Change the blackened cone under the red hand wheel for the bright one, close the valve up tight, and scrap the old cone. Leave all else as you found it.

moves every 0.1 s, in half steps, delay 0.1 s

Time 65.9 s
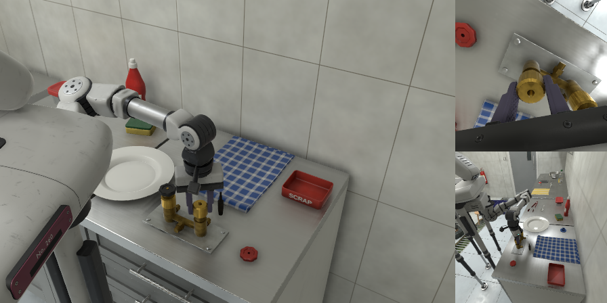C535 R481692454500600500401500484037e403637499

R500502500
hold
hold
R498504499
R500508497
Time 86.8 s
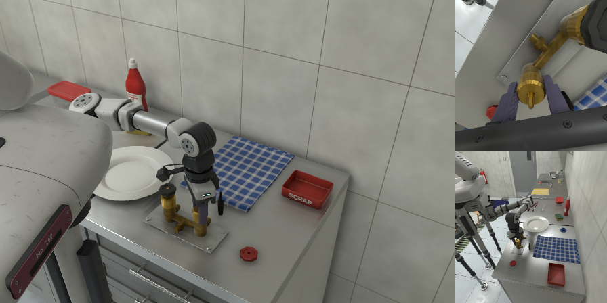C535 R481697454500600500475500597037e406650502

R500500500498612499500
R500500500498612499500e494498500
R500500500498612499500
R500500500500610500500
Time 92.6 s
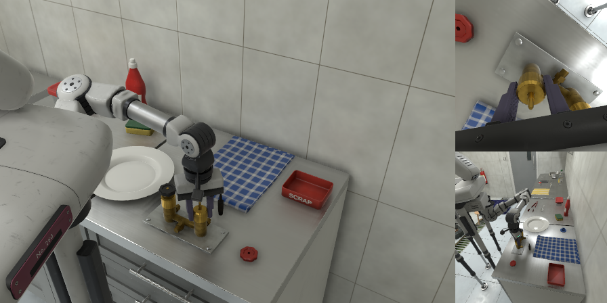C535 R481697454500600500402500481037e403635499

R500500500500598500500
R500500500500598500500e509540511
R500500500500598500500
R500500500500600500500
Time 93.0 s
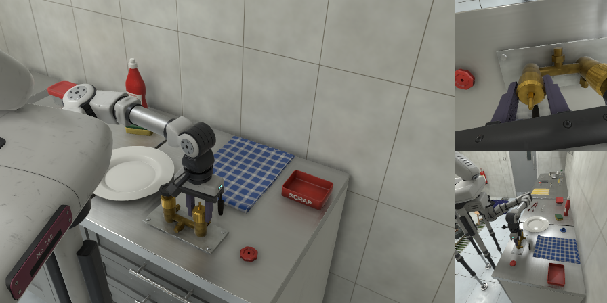C535 R481697454500600500414500551037e404643501

R500500500500600500500
R500498500500600500500
R500498500500600500500
R500498500500600500500e502504501
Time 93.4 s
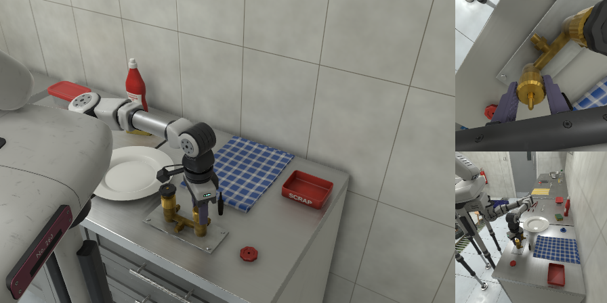C535 R481697454500600500471500596037e406650502

R500498500500600500500
R500498500500600500500
R500498500500600500500e497494500
R500498500501598498500e494482498
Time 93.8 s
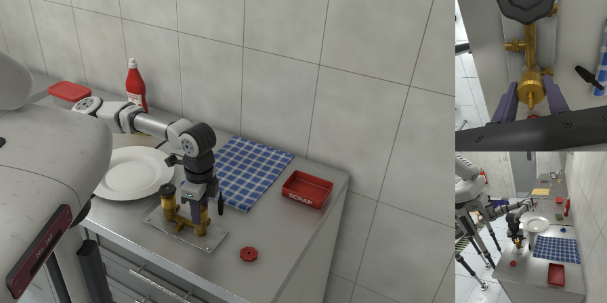C535 R481697454500600500543500590037e407653503

R500500500501598498500
R500500500500600500500e499504502
R500500500500600500500e498492499
R500500500498596499500
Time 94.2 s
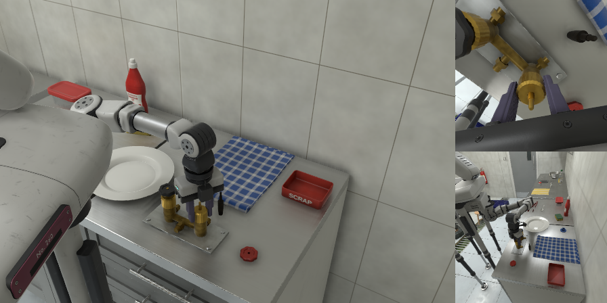C535 R481697454500600500592500538037e407652503

R500498500498582499500
R500498500500566500500e500498500
R500498500500558500500e490478499
R500498500498556499500
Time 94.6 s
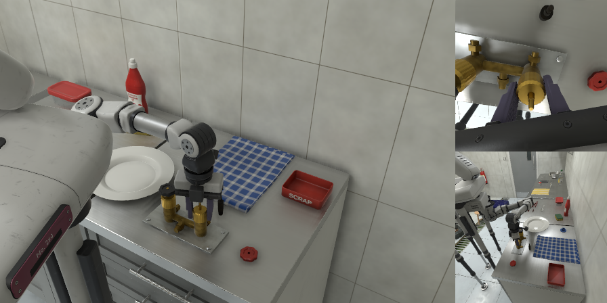C535 R481697454500600500598500482037e407652503

R500498500500556500500
R500498500500556500500
R500498500498556499500e497502500
R500498500498558499500e491482498
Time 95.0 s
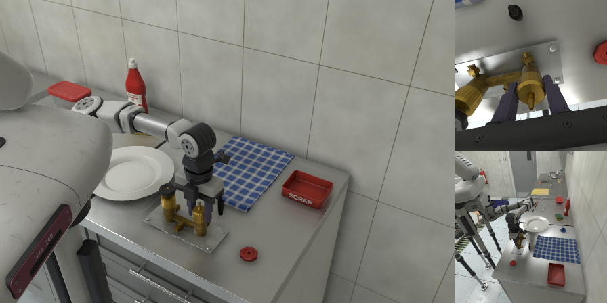C535 R481697454500600500583500444037e407653503

R500498500500558500500
R500498500500558500500
R500498500498558499500
R498498499498556499500
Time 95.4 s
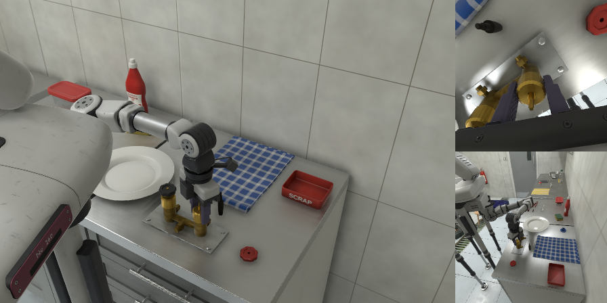C535 R481697454500600500553500415038e407652503

R498498499500544500500
R498500499500528500500e496500502
R500500500498520499500e493490499
R500500500500520500500e493484499
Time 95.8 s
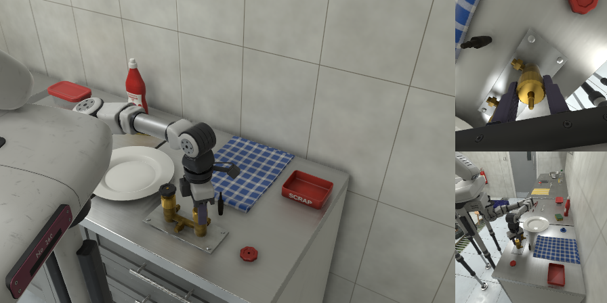C535 R481697453500600500529500404037e407654503

R500500500500498500500e500500500
Re504512501
hold
hold
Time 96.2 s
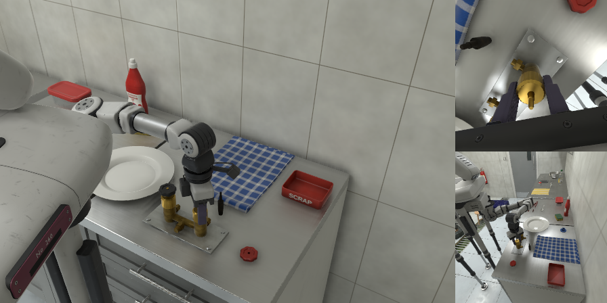C535 R481697453500600500528500404036e407653503

hold
R500500500500498500518
hold
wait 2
R500500500500500500500
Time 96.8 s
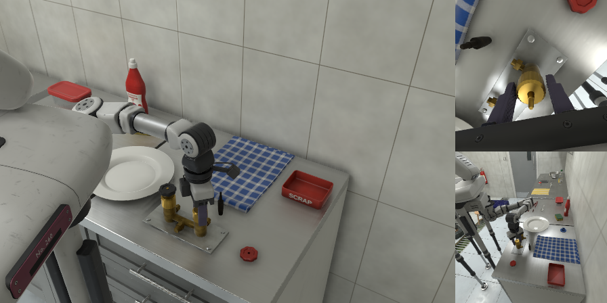C535 R481697453500600500529500404052e407653503

hold
hold
hold
R500478500e494466495
R500452500e491438489
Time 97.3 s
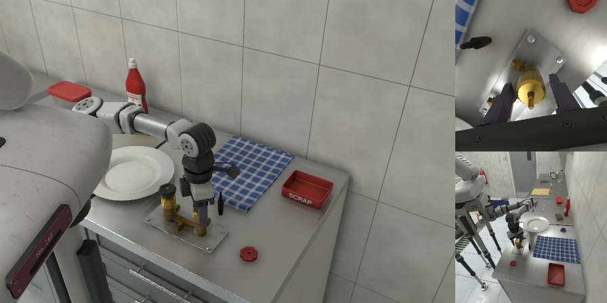C535 R480697453500600500528500404054e407653503

R500432500e495440488
R501426498e498454490
R503430497
R508446494
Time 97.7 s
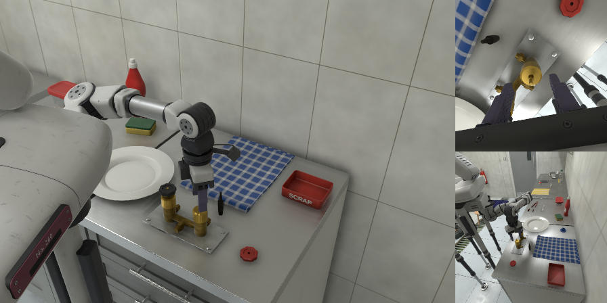C535 R481682453500600500529500404054e406642501

R522480487500494500500
R538516480500486500500
R551542470500482500500
R561556465500482500503
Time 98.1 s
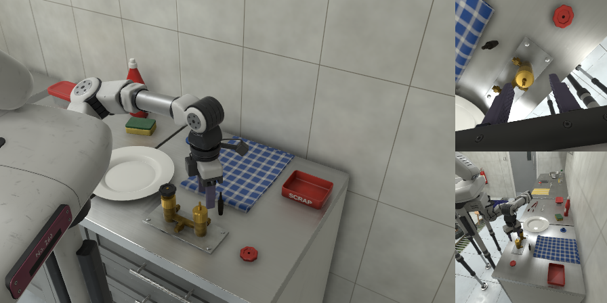C535 R487680450500600500535500406054e411637499

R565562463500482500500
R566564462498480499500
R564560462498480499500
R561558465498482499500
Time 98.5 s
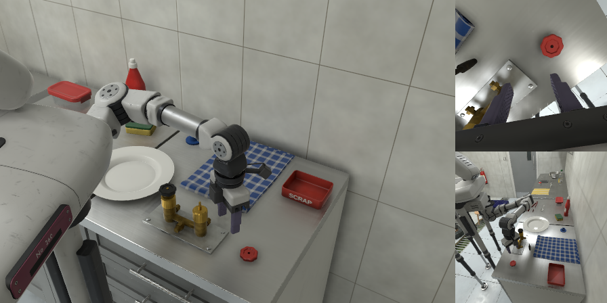C535 R500693442499600500548500412057e427639496

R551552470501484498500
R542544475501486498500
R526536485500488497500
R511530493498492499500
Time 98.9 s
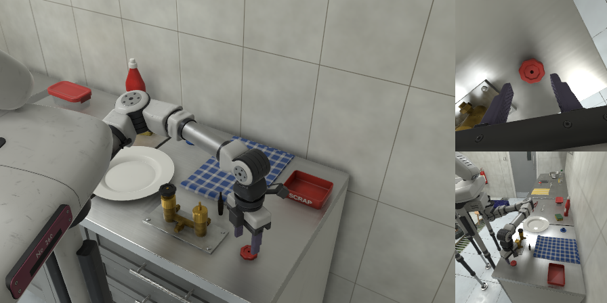C535 R511704436499600500557500418057e439643492

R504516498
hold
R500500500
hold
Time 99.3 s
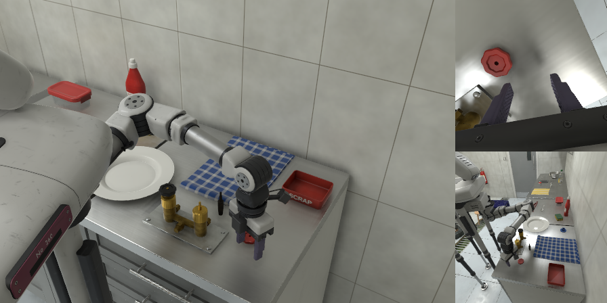C535 R511707436500600500559500420057e441645492

R499500504
R500500521
R503500539
R503500552
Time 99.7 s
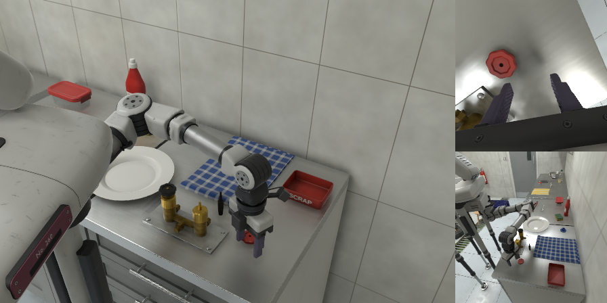C535 R511707439500600500559500419057e440645493

R504500554
R502500544
R501500533
R501500517
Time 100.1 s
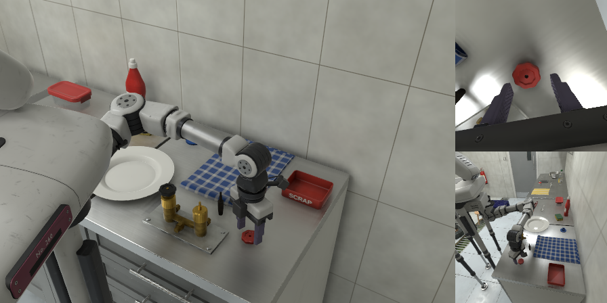C535 R512707449500600499559500419057e435646495

hold
hold
hold
R502512501501498498500
R503524500
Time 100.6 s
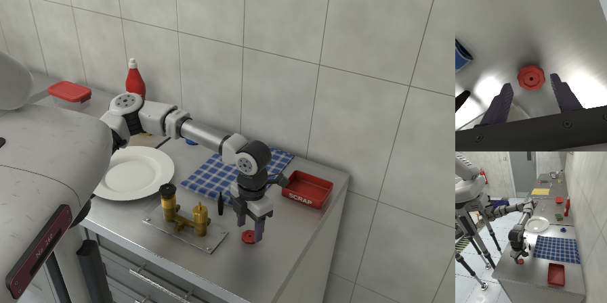C535 R512707450500600500559500419057e434646495

R501526498
R500520500
R500512500
hold
